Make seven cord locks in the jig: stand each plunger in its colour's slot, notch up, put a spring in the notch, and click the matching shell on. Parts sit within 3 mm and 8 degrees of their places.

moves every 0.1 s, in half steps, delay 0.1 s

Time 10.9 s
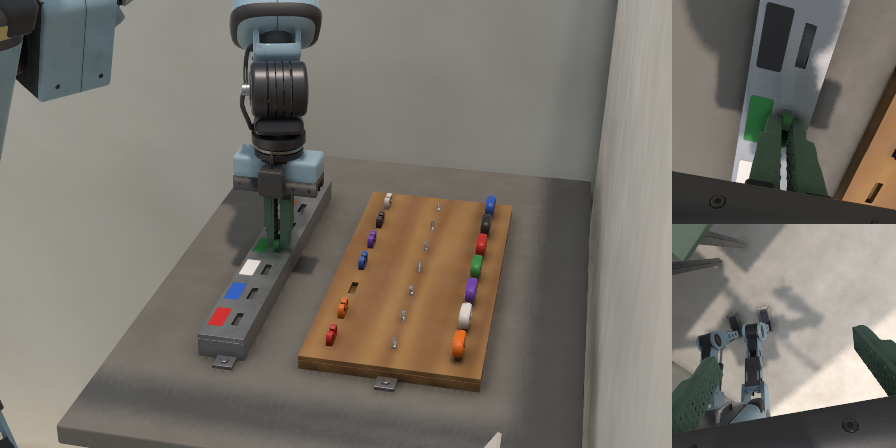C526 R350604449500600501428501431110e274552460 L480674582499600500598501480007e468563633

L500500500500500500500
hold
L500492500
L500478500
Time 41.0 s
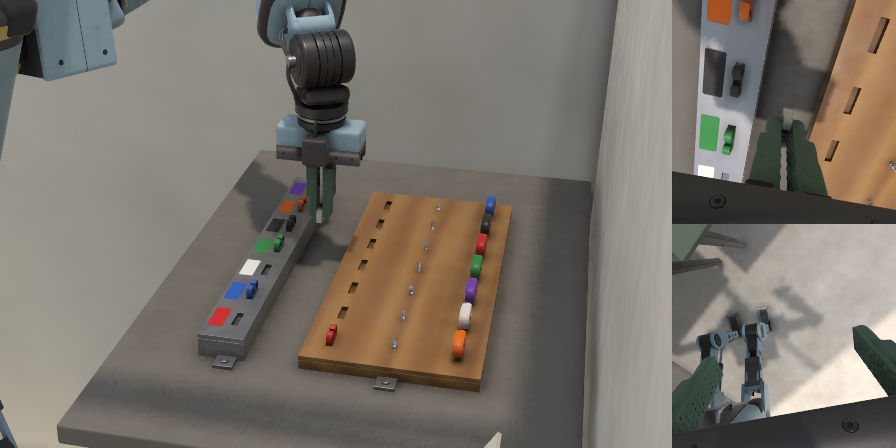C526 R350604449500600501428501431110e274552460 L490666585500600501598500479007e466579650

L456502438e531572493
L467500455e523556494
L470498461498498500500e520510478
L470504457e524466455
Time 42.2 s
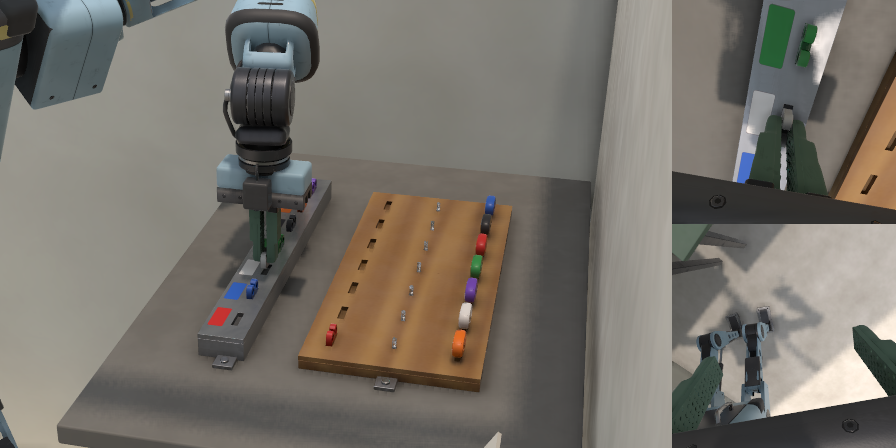C526 R350604449500600501428501431110e274552460 L477671566500600500598500480007e476582635

hold
L500502500
L502506500
L502508500
L500508500
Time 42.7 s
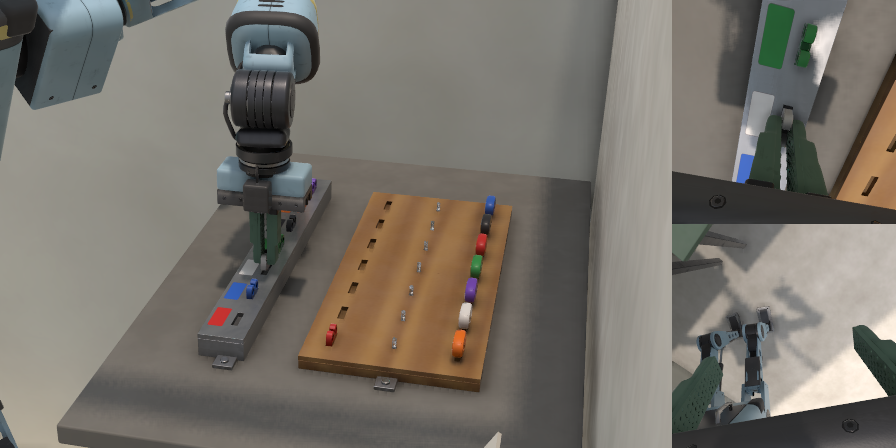C526 R350604449500600501428501431110e274552460 L477672566500600500598500480007e477582635

L500510500
L500510500
L500506500
hold
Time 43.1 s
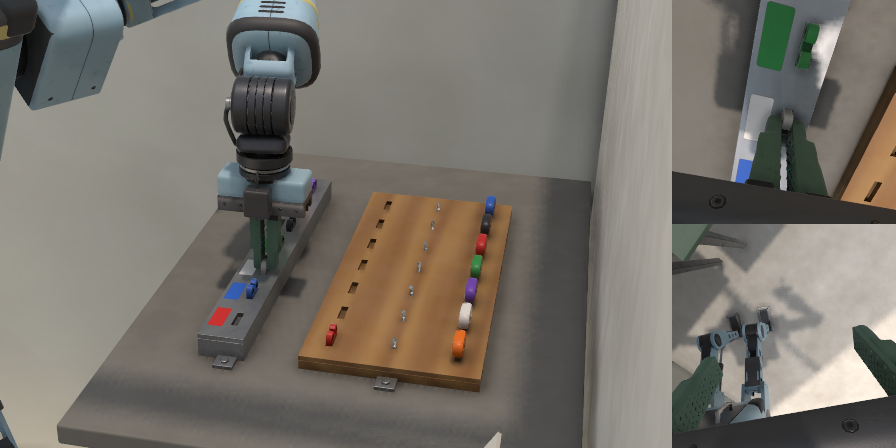C526 R350604449500600501428501431110e274552460 L477674566500600500598500480007e477582634

hold
L500500502500502500513
hold
hold
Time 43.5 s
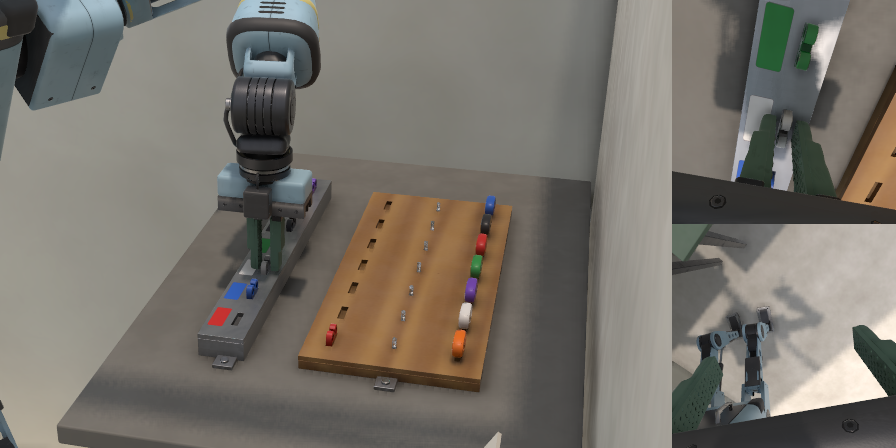C526 R350604449500600501428501431110e274552460 L477674566500600500598500479020e477582634

hold
L500498500
L500486500
L502472496
L514472477
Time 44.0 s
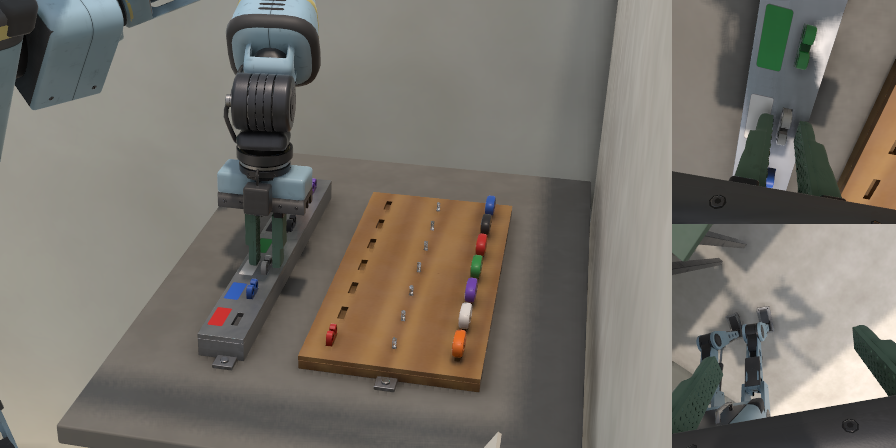C526 R350604449500600501428501431110e274552460 L477670566500600500598500479020e476582635

L528480453
L538490434
L545496421
L546500417
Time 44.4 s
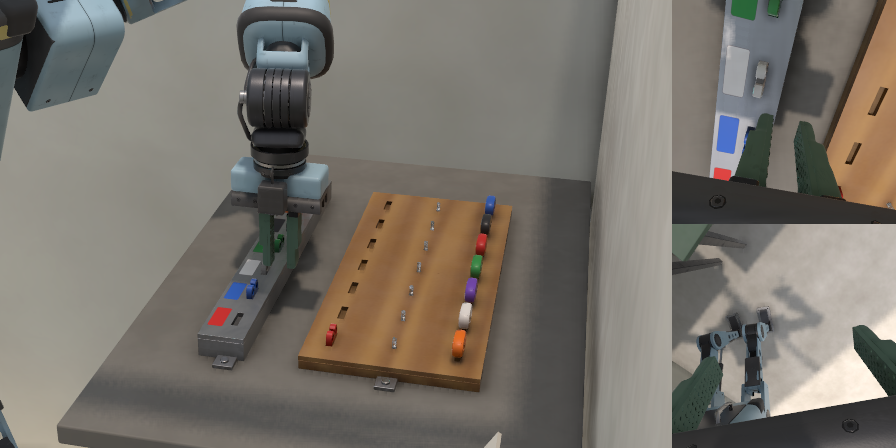C526 R350604449500600501428501431110e274552460 L484668553499600500598501479020e480575620

L546500417
L546500417500500500500
L545502421
L538506434
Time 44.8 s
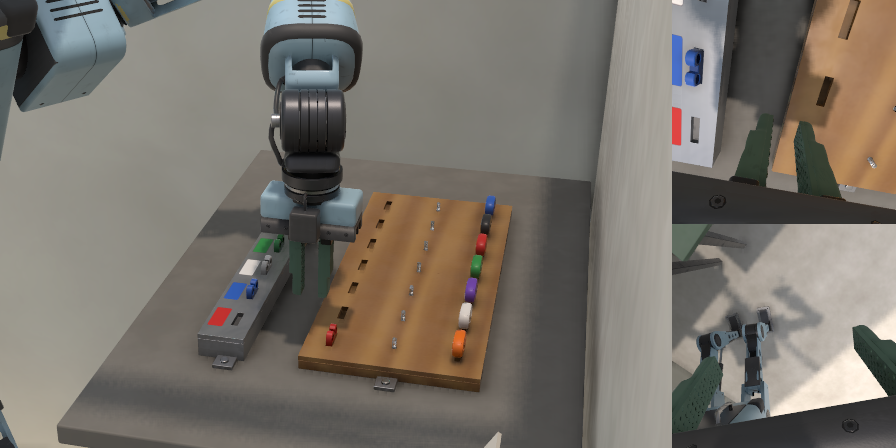C526 R350604449500600501428501431110e274552460 L495669533499600501598501479020e483574600

L527510451
L516514476e506518477
L505514493e508524503
L502512502e507520509
